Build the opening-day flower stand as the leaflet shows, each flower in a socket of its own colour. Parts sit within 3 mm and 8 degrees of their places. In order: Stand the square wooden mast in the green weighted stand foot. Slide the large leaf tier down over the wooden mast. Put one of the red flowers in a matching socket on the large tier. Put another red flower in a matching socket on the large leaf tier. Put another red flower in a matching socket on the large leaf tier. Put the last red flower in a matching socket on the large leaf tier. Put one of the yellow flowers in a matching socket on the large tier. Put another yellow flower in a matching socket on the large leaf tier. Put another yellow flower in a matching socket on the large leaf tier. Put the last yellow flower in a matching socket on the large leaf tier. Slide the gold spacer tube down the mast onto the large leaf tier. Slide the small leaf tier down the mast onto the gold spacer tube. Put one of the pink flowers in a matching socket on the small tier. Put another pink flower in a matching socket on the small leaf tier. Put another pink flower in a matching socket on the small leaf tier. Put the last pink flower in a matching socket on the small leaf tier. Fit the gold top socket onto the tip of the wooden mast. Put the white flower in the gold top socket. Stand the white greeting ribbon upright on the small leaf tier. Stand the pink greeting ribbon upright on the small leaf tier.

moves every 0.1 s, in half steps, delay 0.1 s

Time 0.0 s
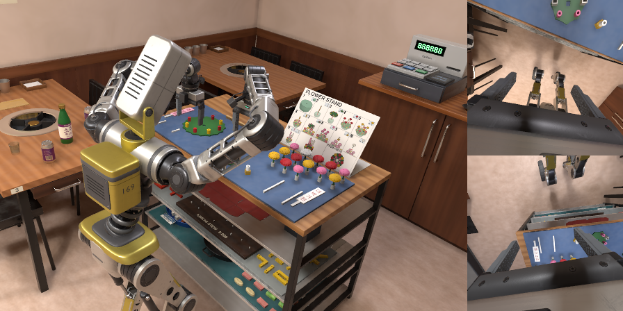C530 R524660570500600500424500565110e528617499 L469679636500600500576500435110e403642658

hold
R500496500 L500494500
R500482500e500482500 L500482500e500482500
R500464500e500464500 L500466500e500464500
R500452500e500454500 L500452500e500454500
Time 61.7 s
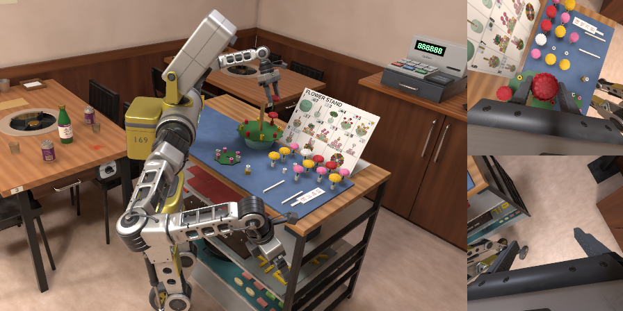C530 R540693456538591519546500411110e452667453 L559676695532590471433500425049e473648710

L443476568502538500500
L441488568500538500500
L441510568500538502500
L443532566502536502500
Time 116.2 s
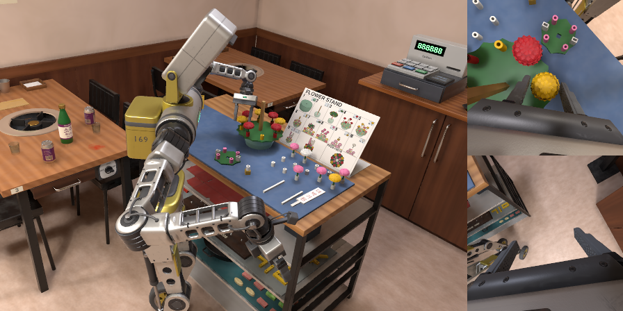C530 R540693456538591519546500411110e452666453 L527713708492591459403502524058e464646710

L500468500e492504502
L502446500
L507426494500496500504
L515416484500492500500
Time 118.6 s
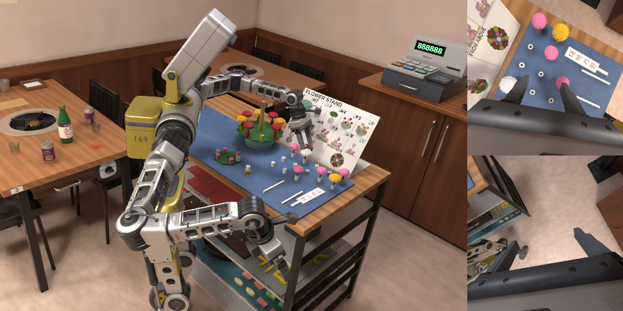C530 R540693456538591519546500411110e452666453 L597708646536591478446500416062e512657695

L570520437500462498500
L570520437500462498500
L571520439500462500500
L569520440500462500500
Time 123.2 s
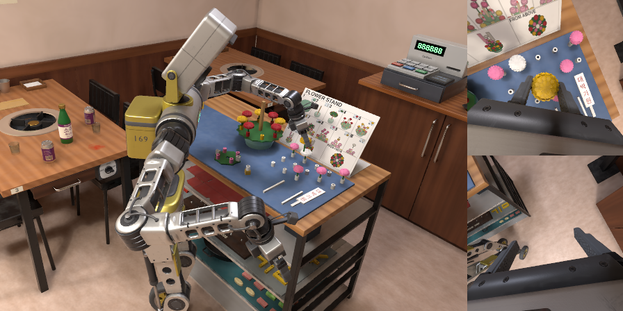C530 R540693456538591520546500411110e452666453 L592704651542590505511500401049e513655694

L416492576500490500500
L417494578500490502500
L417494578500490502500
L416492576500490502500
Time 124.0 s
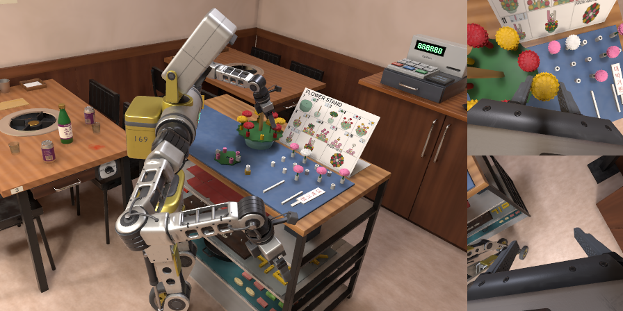C530 R540693456538591519546500411110e452666453 L557700682541591511525500403049e471648710

L478522521
L492524508
L498516500
hold
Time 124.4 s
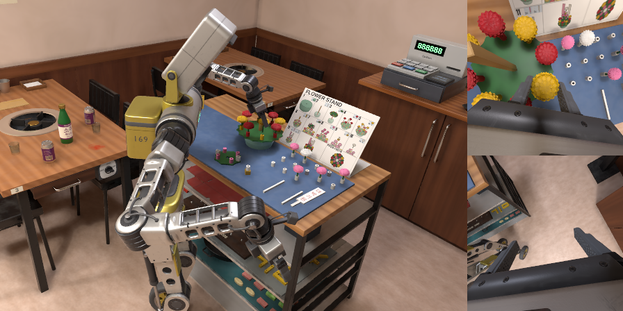C530 R540693456538591519546500411110e452666453 L551704688541591512528500404049e463647710

hold
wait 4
L502502500
L502504500
L502506500500500498500
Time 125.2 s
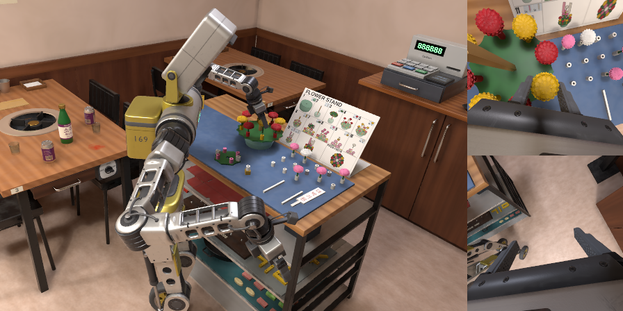C530 R540693456538591519546500411110e452666453 L552705688541591512528500404049e464647710

L500506500
L500508500
L500508500
L500510500
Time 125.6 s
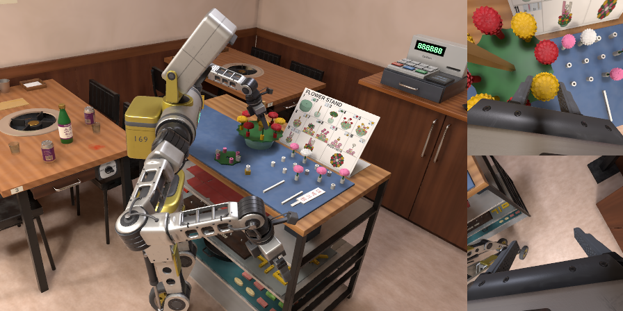C530 R540693456538591519546500411110e452666453 L552707688541590512528500404049e464647710

L500514500
L500518500
L500524500
L500520500
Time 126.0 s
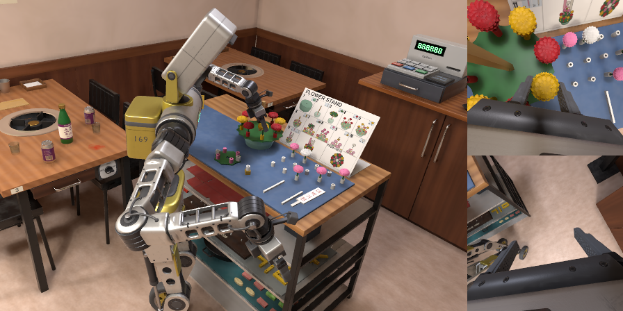C530 R540693456538591519546500411110e452666453 L552710687541590512528500404049e464647710

L500516500
hold
hold
hold
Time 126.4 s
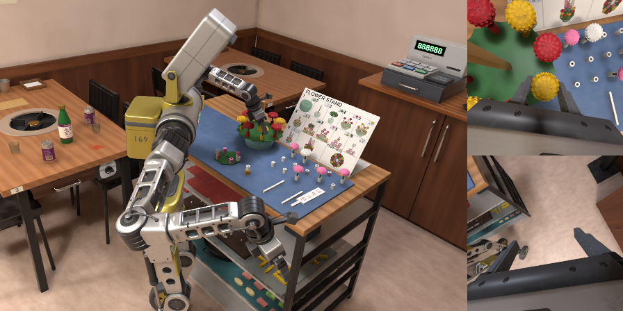C530 R540693456538591519546500411110e452666453 L552713687541590512528500404049e465647710

hold
hold
L500500500500500500510
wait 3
L500496500
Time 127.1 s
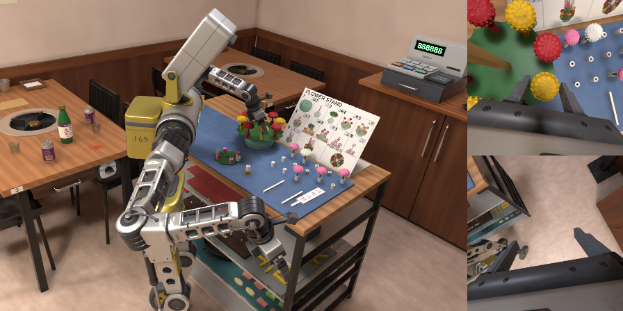C530 R540693456538591519546500411110e452666453 L552713687541590512528500404059e465647710

L500488500
L500472500
L500456500
L500438500
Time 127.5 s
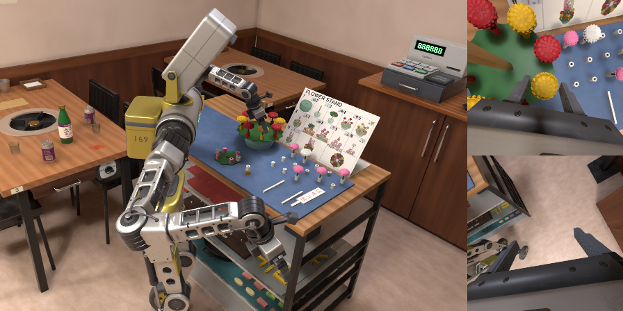C530 R540693456538591519546500411110e452666453 L552710687541590512528500404059e464647710

L502422500
L502418500
L500428500
L500446500
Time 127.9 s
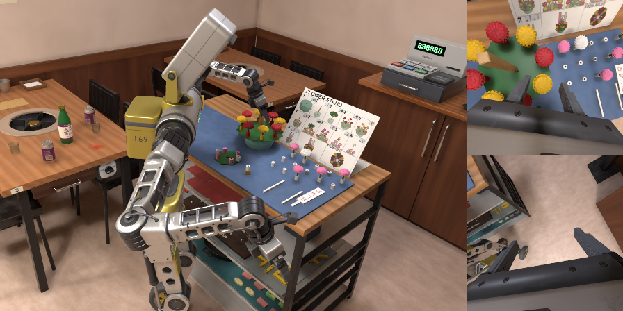C530 R540693456538591519546500411110e452666453 L552694688542590512528500404059e463646710

L502466500
L502486500
L500504500e502506502
L500510500e500508502
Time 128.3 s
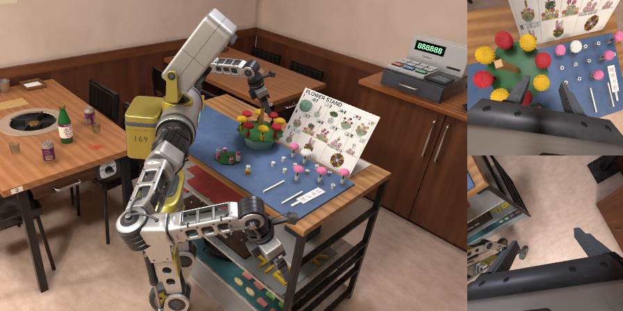C530 R540693456538591519546500411110e452666453 L552686687541590512528500404059e464646710

hold
hold
hold
B500500504
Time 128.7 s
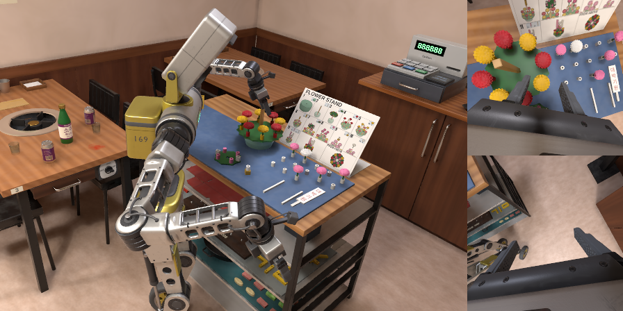C530 R540693456538591519546500411110e452666453 L552688687541590512528500404059e464647710

B500500515
B500500531
R502500502 L498500502 B500500546
B500500558
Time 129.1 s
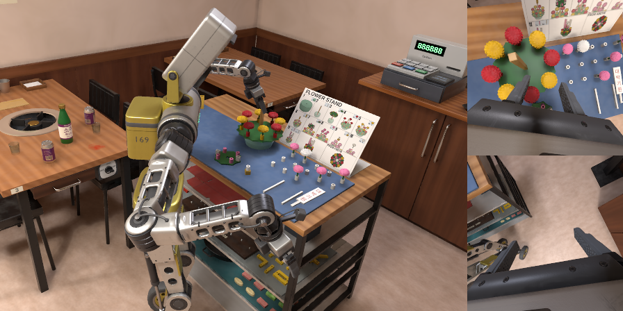C530 R548693462536591522551500414110e457666453 L545688693541590515534500406059e458647710

L498500502 B500500567
R500500502 B500500571
L498500500 B500500571
B500500566
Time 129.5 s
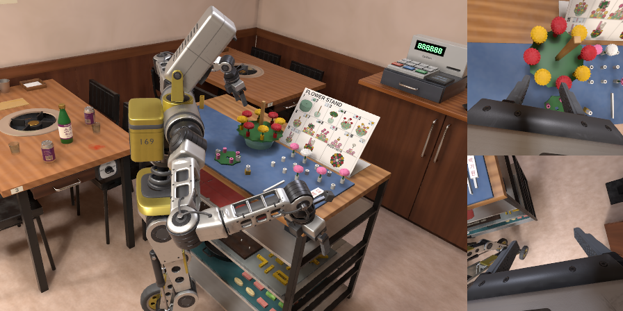C530 R570693483531591528567500426110e481666456 L521688710537590522552500414059e433647709

B500500558
B500500546
R500500498 L502500500 B500500531
B500500515
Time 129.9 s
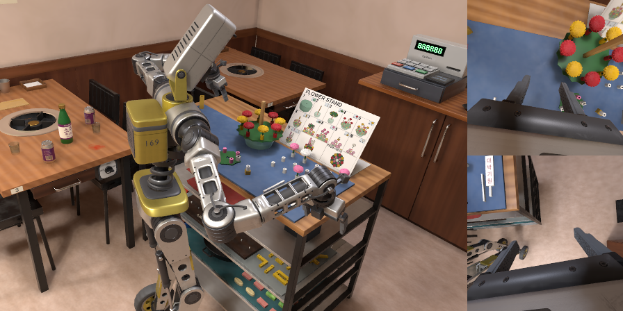C530 R584693503526591533578500438110e503666463 L499688719533590528565500424059e411647703

R499500496 L504500499
hold
hold
hold
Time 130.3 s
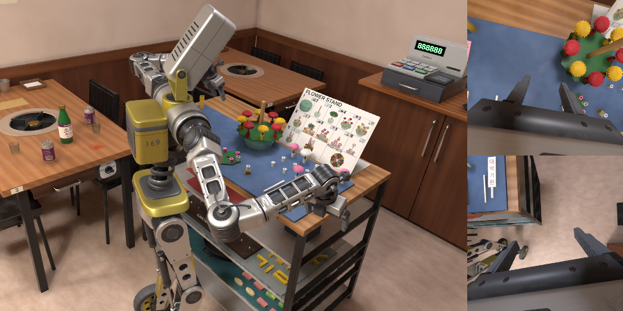C530 R585693505526591533579500439110e505666464 L498688719533590528566500425059e408647703

L498490502500500500484
L498484509502498500500
L494490528503494497500
L488504550505488497500
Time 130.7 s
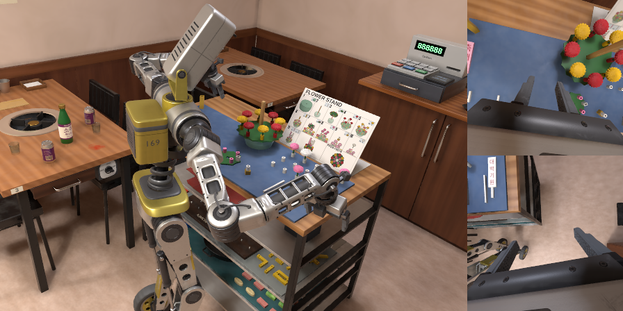C530 R585693505526591533579500439110e505666464 L498685721533590529566500425043e408647703

L481518572509484496500
L479528589511480495500
L475532600513476493500
L474532604513476493500
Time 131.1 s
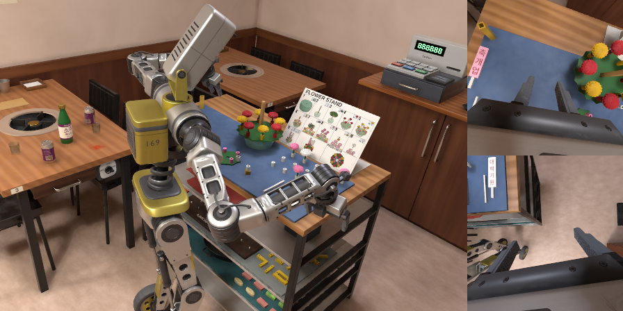C530 R585693505526591533579500439110e505666464 L494690737531587539576502435043e406647701

L472532605515476493500
L472534605515476493500
L474534604513476493500
L474534604513476493500
